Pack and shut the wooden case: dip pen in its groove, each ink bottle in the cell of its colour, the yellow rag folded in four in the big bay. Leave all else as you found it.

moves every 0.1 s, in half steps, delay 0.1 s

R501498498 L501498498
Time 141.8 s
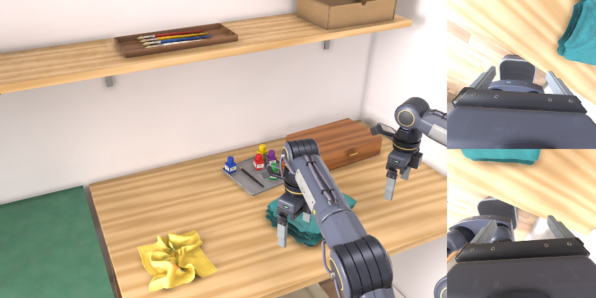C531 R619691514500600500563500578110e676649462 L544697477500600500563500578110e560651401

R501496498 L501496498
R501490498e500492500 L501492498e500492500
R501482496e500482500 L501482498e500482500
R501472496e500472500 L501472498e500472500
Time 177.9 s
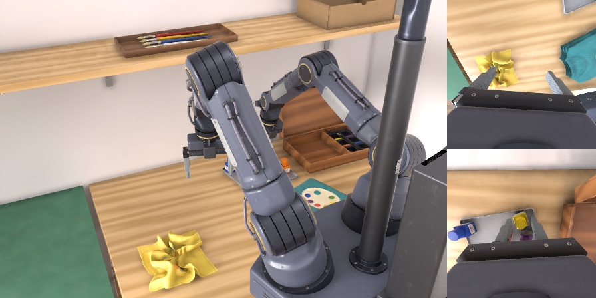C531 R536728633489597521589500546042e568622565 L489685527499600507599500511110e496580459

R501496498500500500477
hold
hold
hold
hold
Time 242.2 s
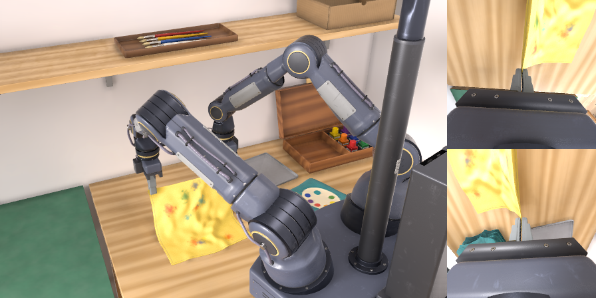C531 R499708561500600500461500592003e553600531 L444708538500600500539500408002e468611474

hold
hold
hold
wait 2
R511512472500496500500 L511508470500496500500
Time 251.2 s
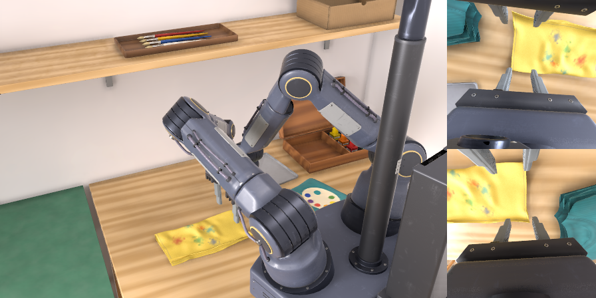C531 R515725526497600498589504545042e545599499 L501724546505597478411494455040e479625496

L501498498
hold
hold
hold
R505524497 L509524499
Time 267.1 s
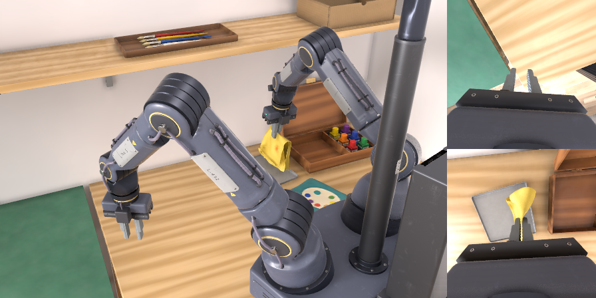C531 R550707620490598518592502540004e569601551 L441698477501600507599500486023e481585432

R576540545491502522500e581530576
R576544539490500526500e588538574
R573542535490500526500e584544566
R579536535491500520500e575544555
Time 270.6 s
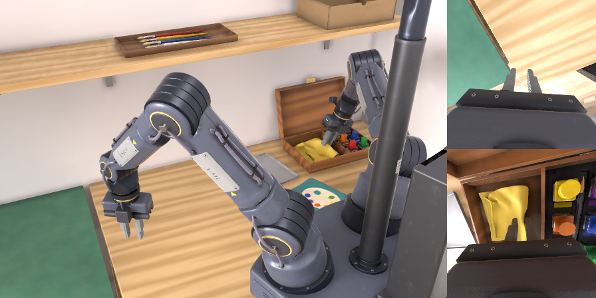C531 R600728643469595510589525538022e606623577 L441698477501600507599500486023e481585432

R502438494517502493540e482436469
R493442496525502487500
R487440496530502484500
R485444495529504486500
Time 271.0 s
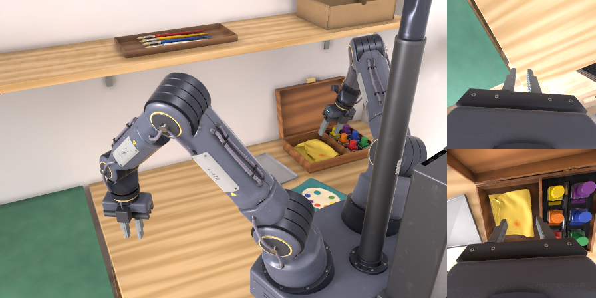C531 R599715642476594525591512540062e603608569 L441698477501600507599500486023e481586432

R487454496524502489500
R491466495518502489500
R497480497511502493500
hold
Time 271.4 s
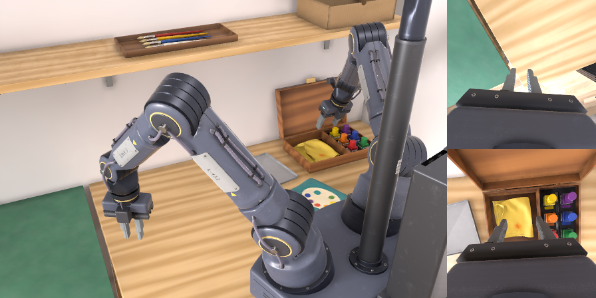C531 R596708641484591539592500539062e600600563 L441698477501600507599500486023e481586432

hold
hold
hold
R482522509490500497460
R464546520480500491460
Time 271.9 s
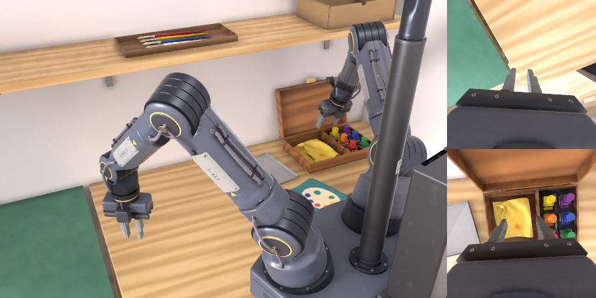C531 R596709642484592537592500539062e598602564 L441698476501600507599500486023e481586432

R446570531470498489460
R446576531469500486500
R459574523478500489460
R473568512489500494460
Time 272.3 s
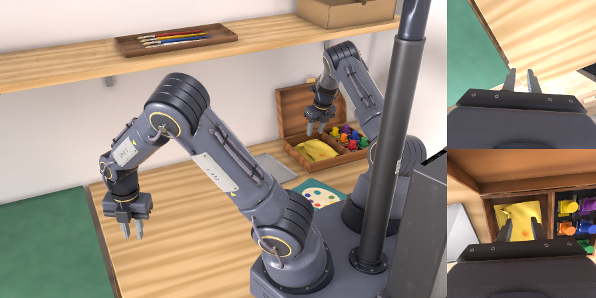C531 R585725648493598517592500539025e584623573 L441698477501600507599500486023e481586432

R486560504
R486556498500500500500
R474536490
R462514482
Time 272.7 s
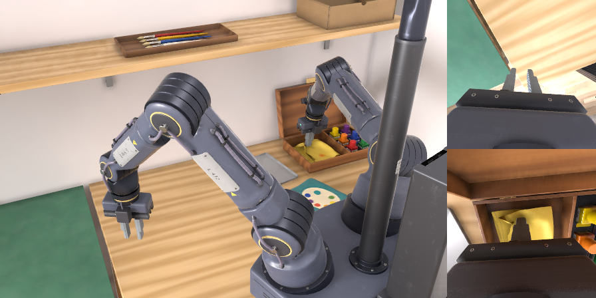C531 R581736648493599516592500539000e582632575 L441698477501600507599500486023e481585432

R455500475
R462498469e467488483
R483498459e476476482
R506498447
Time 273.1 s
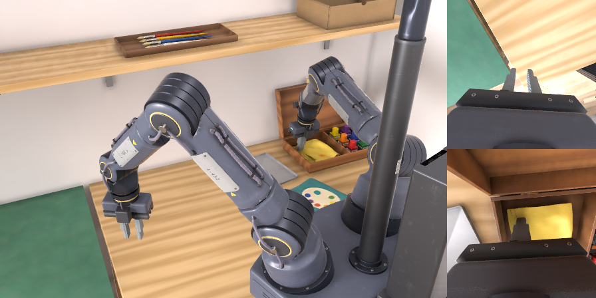C531 R574736642493598516592500539000e576629572 L441698477501600507599500486023e481585432

R520498441
R526498439
R529498440
R526494443
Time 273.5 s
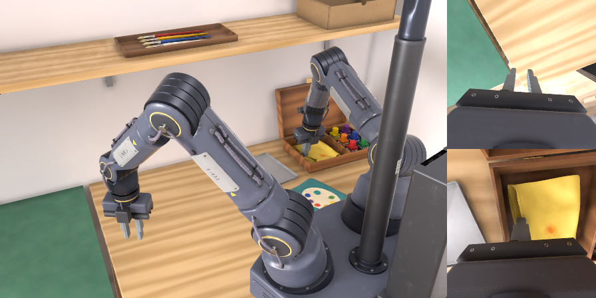C531 R578736630493598516592500539000e579619569 L441698477501600507599500486023e481585432

R521476454
R517452467500500500540
R519426500507500504540
R525410529515500507540
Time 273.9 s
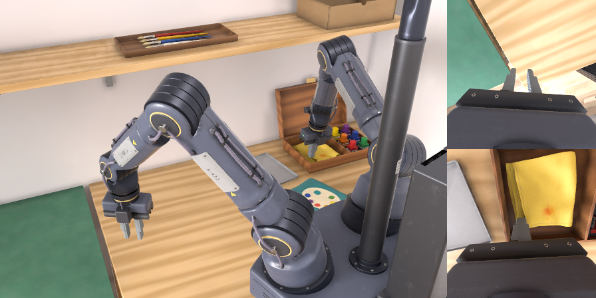C531 R582728624492598518592500539000e583609565 L441698477501600507599500486023e481585432

R538408554522500509540e548452480
R540416565526500510540
R540430561524500512534
R531444548520500510500
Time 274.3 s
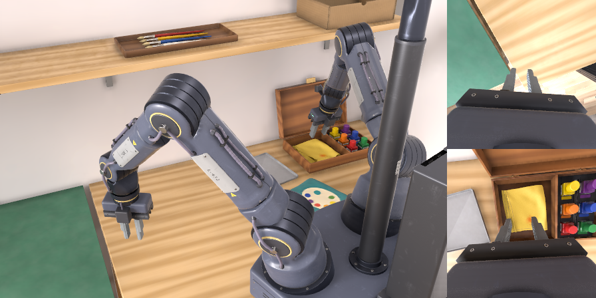C531 R590710636485593534592500539057e594600561 L441698477501600507599500486023e481586432

R518470524
R506488508
hold
hold
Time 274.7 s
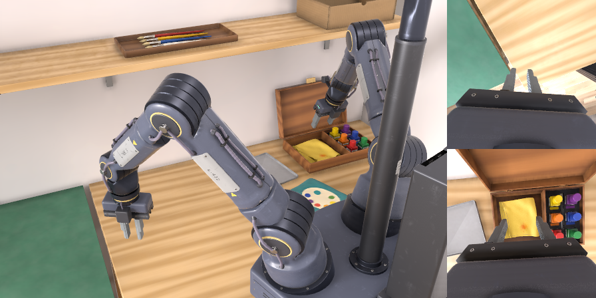C531 R592706639483591538592500539062e598598561 L441698477501600507599500486023e481586432

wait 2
R506484508511500504500
R511468518520500509500
R517452526529500513500
R518448529531500514500
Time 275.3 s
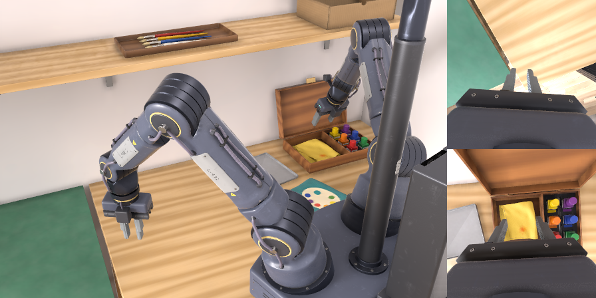C531 R593702642480586547592500539062e608596559 L441698477501600507599500486023e481586432

R516450528531502514500
R511458524527500513500
R509460526524500510500
R506452535526500510500
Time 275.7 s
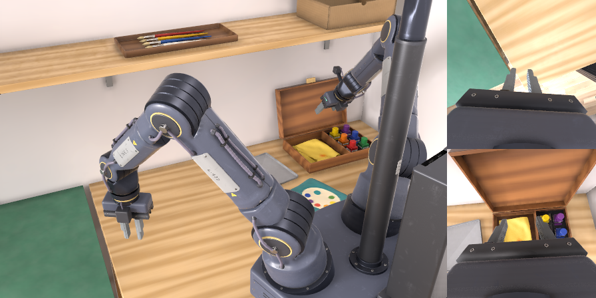C531 R596693648473572563592500539062e628596556 L441698477501600507599500486023e481586432

R498446546527500513500
R493438561527500513500
R482430578529500513500
R477432581527500513500
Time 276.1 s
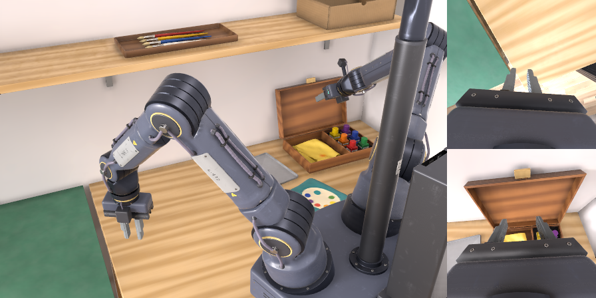C531 R595682659468557576592500539062e644605557 L441698477501600507599500486023e481586432

R481446567524500512500
R487464542515500507500
R495484515508500502500
hold
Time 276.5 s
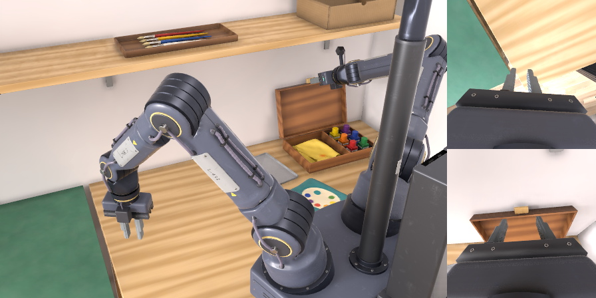C531 R592673671465544583592500539062e647612561 L441698477501600507599500486023e481586432

hold
hold
hold
R501498498
hold
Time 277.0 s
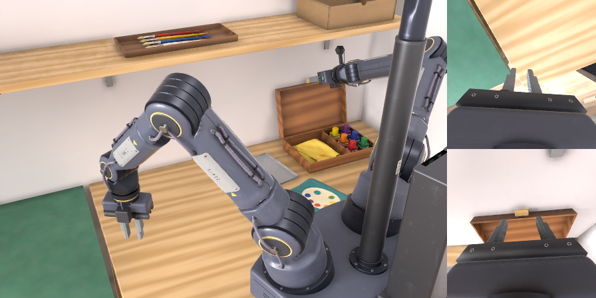C531 R592673671465543583592500539062e647613561 L441698477501600507599500486023e481586432

R501498498
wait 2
R495504509
R488512526
R481520540
R479520546502500501500
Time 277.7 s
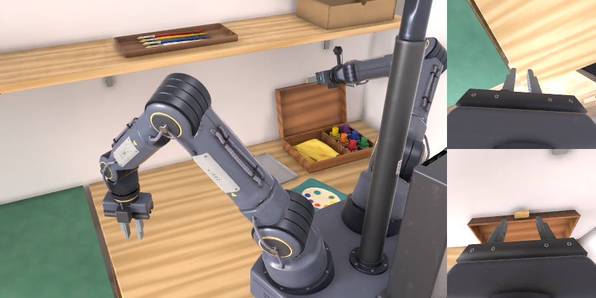C531 R590675676465543583592500539062e643616565 L441698477501600507599500486023e481586432

R480520544
R481518540502500501500
R488510526
R494504511
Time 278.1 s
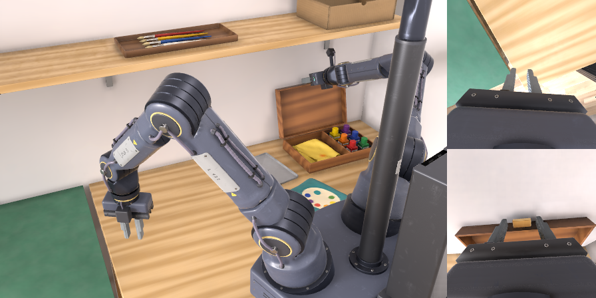C531 R586679685465543583592500539062e636621571 L441698477501600507599500486023e481586432

hold
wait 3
R501498498500500500475
hold
hold
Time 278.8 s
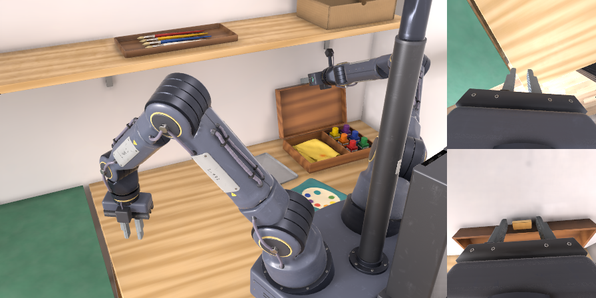C531 R586680685465543583592500539062e635621571 L441698477501600507599500486023e481586432

hold
hold
hold
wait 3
R502496492
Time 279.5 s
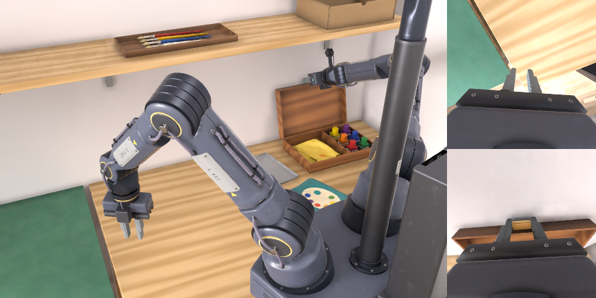C531 R586680685465543583592500539040e635621571 L441698477501600507599500486023e481586432

R511492470496500499500
R522486442492500498500
R533486420489500496500
R539490410487500494500
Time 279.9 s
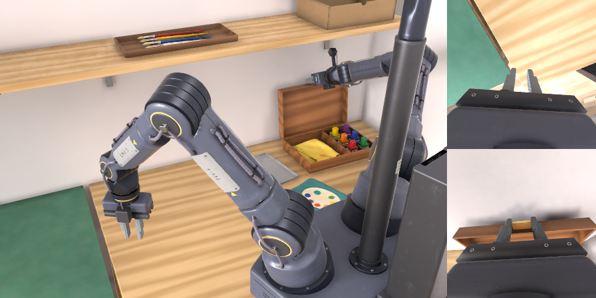C531 R590677676465546582592500539040e640614565 L441698477501600507599500486023e481586432

R540500406485500493500
R540508408485500493500
R540518406483500493500
R540528408483500493500
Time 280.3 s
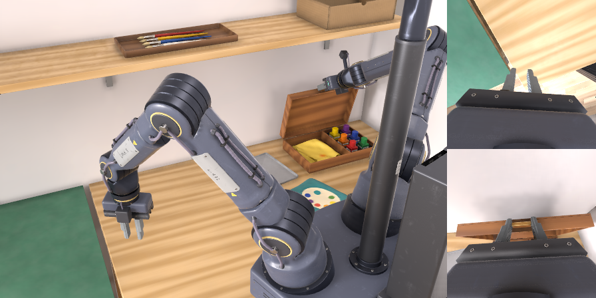C531 R598679657468556576592500539040e645602553 L441698477501600507599500486023e481586432

R538538411485500493500
R538546413485500495500e532490466
R534554418485500493500e531500474
R532562424485500493500e529506482
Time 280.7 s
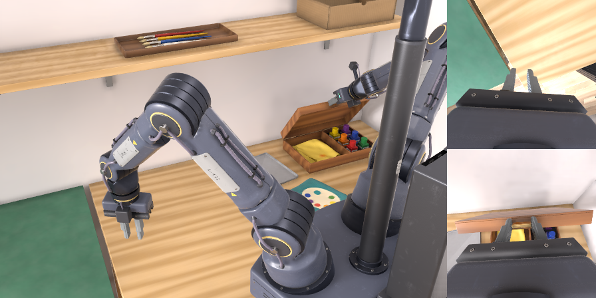C531 R605688639470565570592500539040e652599546 L441698477501600507599500486023e481586432

R530570432485500493500e527516494
R526576437485500493500e527524502
R524584443483500493500e526534510
R522588450483500493500e524542518
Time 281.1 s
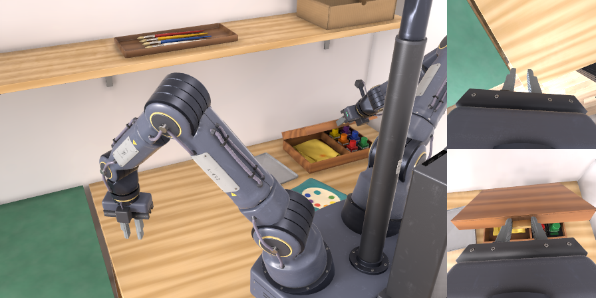C531 R611703627473572564592500539040e659605545 L441698477501600507599500486023e481586432

R518594457483500493500e514544529
R512590468485500493500e508546534
R508568482489500496500
R506554487489500496500
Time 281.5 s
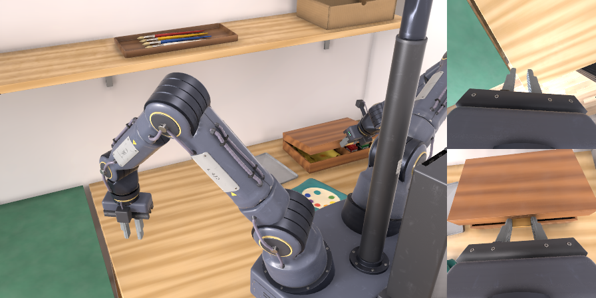C531 R613721620476579557592500539040e663616550 L441698477501600507599500486023e481586432

R505538491491500495500
R502526494
R502516494498500499500
hold
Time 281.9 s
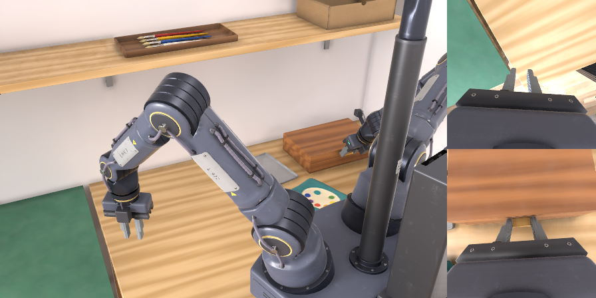C531 R614727619477581554592500539040e662619553 L441698477501600507599500486023e481585432

R501502496
hold
R501502496498500499516
hold
hold
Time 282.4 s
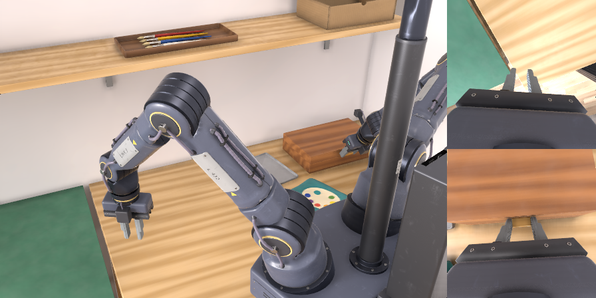C531 R614727619477581553592500539040e662618553 L441698477501600507599500486023e481585432

hold
hold
hold
hold
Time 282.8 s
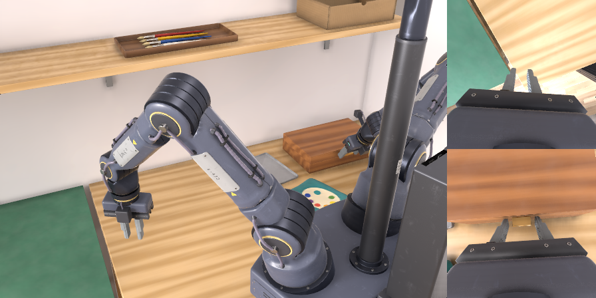C531 R614727619477582553592500539056e662618553 L441698477501600507599500486023e481586432

hold
R507474483500500500514
R514448469
R517422459
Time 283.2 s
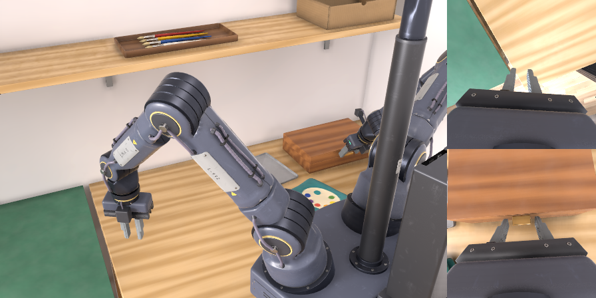C531 R615722616478582553592500539056e661612550 L441698477501600507599500486023e481585432

R514410462
R513398466
R511398470
R510416476
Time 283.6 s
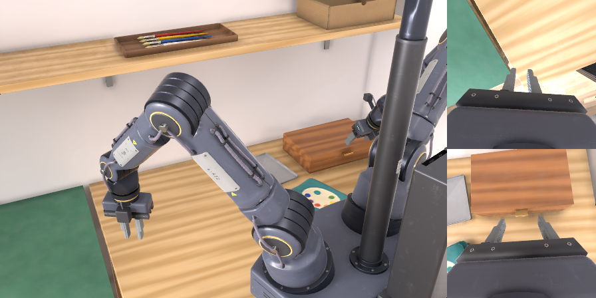C531 R618703609478582553592500539070e650591537 L441698477501600507599500486023e481585432

R507434483
R505464491
hold
hold
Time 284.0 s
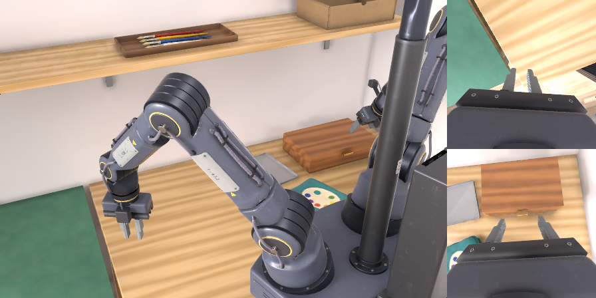C531 R619694607478582553592500539070e641583531 L441698477501600507599500486023e481586432

hold
hold
hold
hold
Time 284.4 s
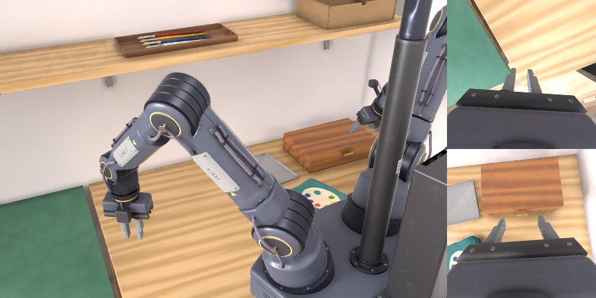C531 R619694607477582553592500539070e641583531 L441698477501600507599500486023e481585432

hold
hold
hold
hold
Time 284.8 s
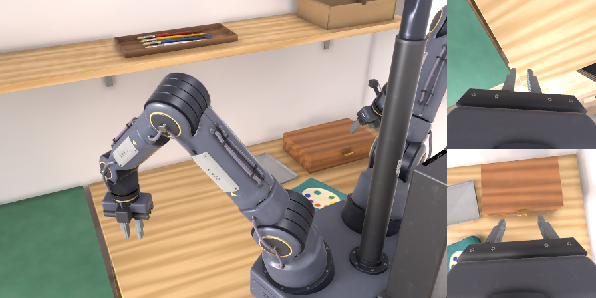C531 R619694607477582553592500539070e641583531 L441698477501600507599500486023e481585432

done
